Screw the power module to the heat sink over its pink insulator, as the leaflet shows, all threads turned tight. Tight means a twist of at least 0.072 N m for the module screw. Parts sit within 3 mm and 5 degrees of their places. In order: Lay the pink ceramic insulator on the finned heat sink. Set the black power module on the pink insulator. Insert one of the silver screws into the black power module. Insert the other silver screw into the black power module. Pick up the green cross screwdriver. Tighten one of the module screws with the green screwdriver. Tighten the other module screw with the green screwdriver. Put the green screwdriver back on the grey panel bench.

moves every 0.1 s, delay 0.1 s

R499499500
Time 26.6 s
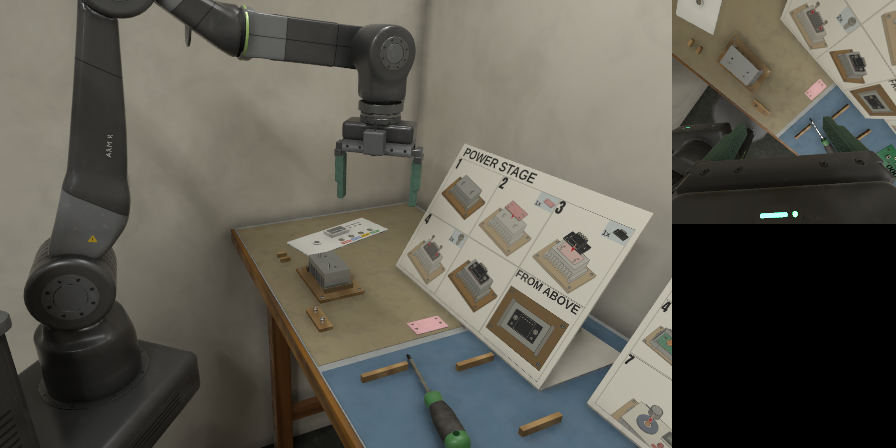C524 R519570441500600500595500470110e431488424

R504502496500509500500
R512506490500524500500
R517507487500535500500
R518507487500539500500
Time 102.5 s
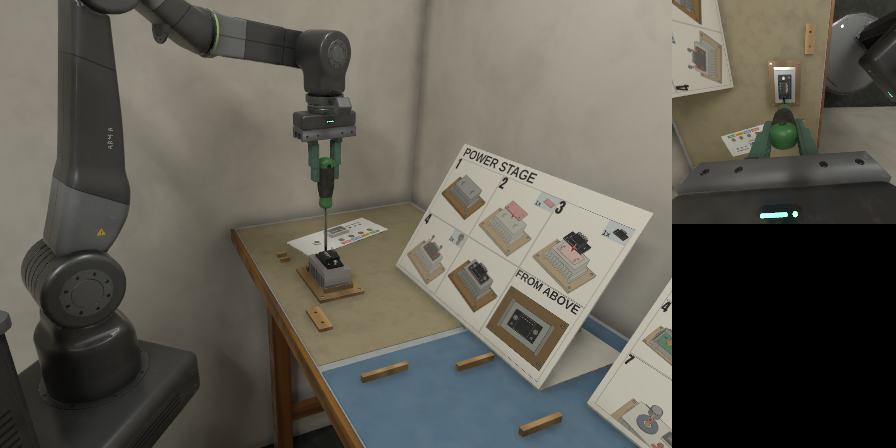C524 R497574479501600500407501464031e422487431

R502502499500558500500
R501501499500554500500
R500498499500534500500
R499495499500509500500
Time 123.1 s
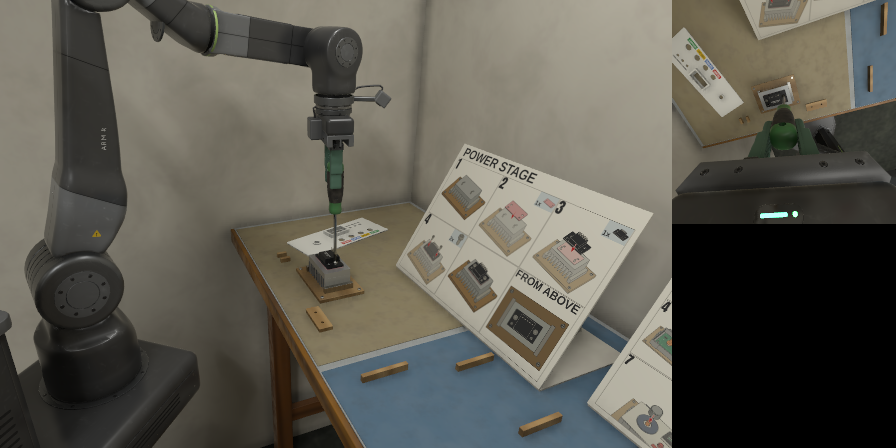C524 R501572466500600500533500405031e421487427

R501499498500443500500
R501499498500443500500
R501500498500444500500
R502500499500444499500
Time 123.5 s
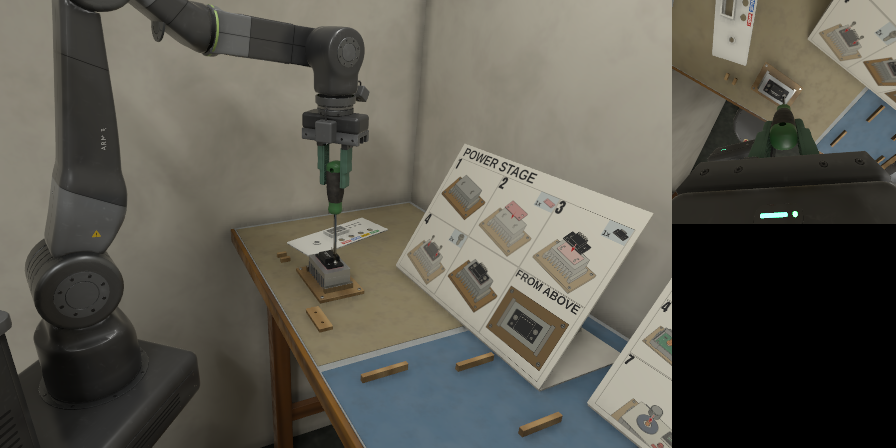C524 R501572465500600500593500463031e422487426

R502499500500443499500
R501499500500443500500
R501499501500444500500
R502499501500447500500
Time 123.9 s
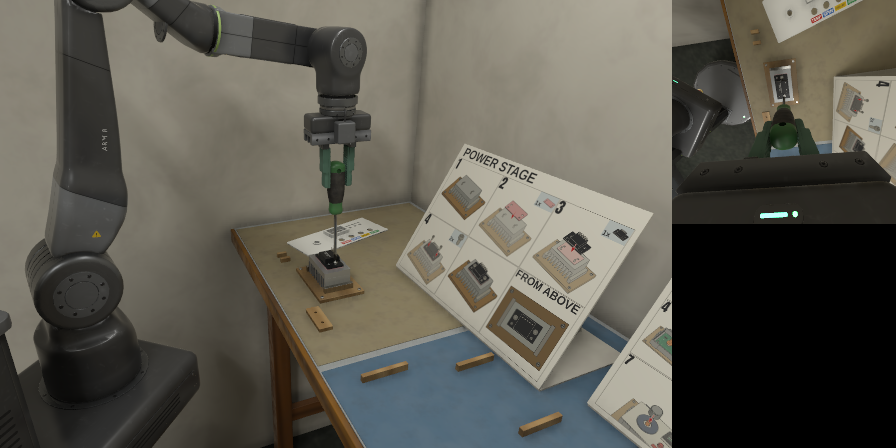C524 R503572465500600500589500546031e422487427

R501499501500467499500
R500499500500489499500
R498499500500498500500
hold
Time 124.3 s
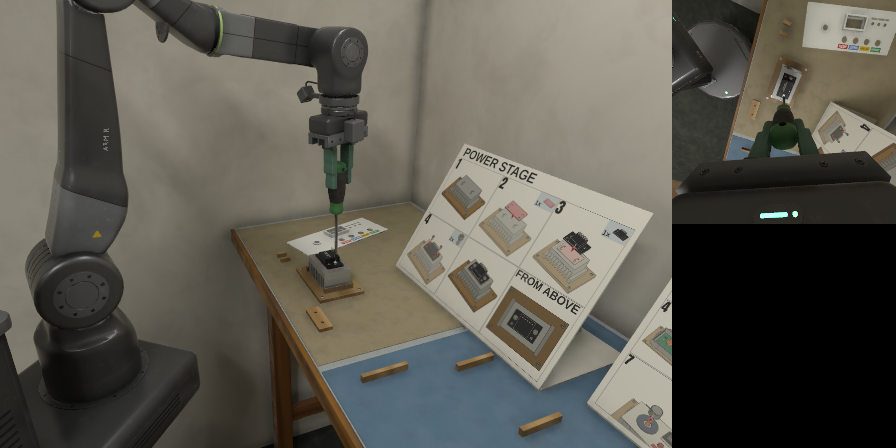C524 R503572465501600500564500577031e423487427

hold
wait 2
R500503499
R500506499500504500500
R498504499500524500500
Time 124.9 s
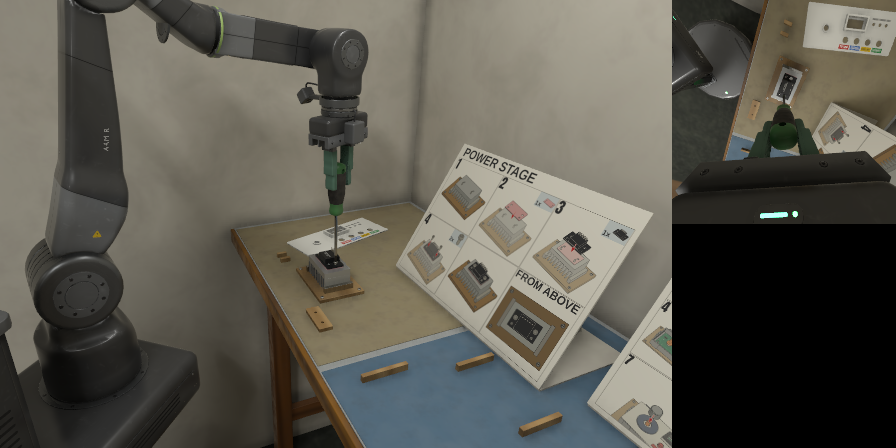C524 R503573465500600500564500577031e423487427

R497502498500545500500
R496502499500555500500
R497502499499557500500
R497502500499557500500
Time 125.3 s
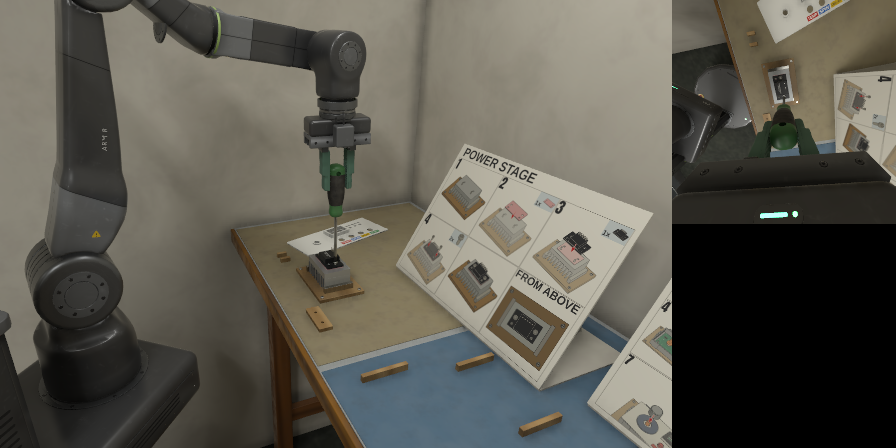C524 R502573465500600501598499521031e423487427

R497502500500557500500
R496502501500557500500
R497502501500557500500
R497502502500557500500
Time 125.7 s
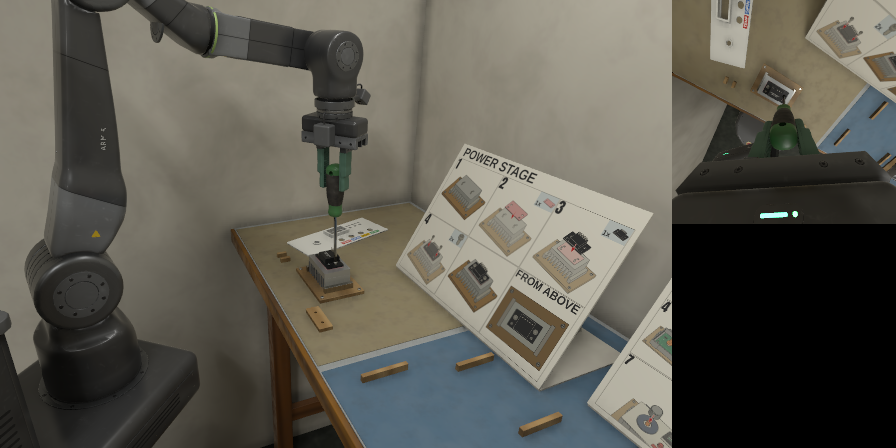C524 R501573465501600501580500440031e422487426

R498502502500557500500
R499502503500557501500
R499502503500558501500
R499502503500558500500
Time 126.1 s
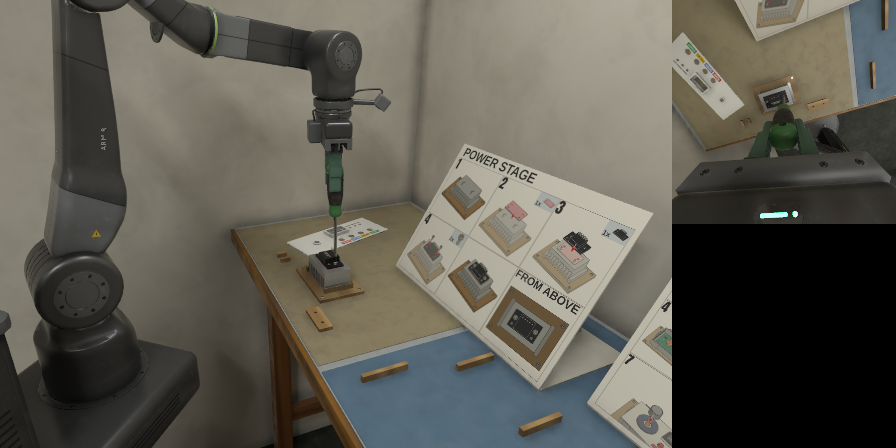C524 R501573466500600501508501400031e422487427

R500502502500557500500
R501502502500557501500
R501502502500557501500
R501502501500557500500
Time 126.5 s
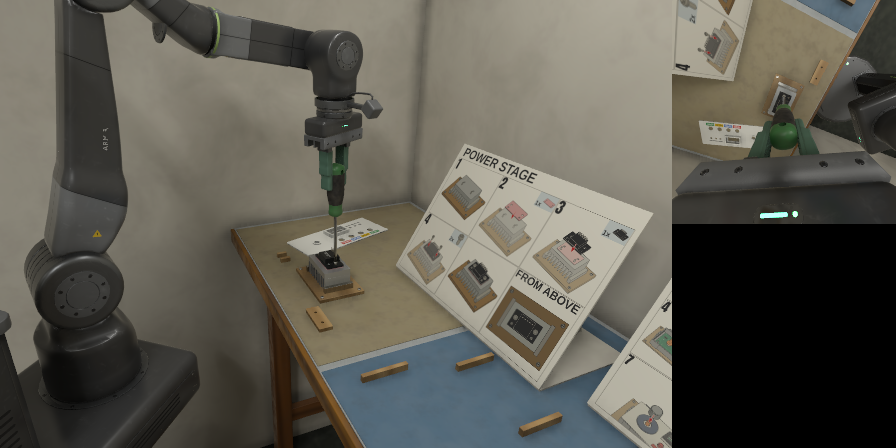C524 R501573468500600500430500429031e422487427

R501502501500558500500
R502502500500558500500
R502502500500557500500
R502502499500557500500
